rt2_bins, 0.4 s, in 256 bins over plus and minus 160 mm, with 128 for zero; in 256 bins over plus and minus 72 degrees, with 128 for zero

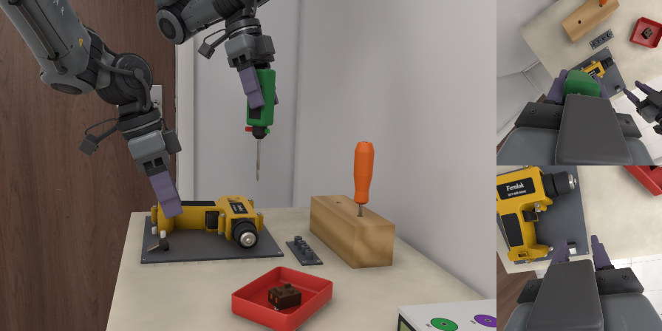R 139 -141 89, 34 0 -94, 1 -100 0, 44. L 318 11 247, 26 -23 -94, -66 -75 1, 46. Base. Camera 126 -878 297, 18 96 -19, 98 -18 2

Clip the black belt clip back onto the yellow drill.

0 117 148 96 129 116 128 135 163 90 128 128 129 167 155 128 128 128
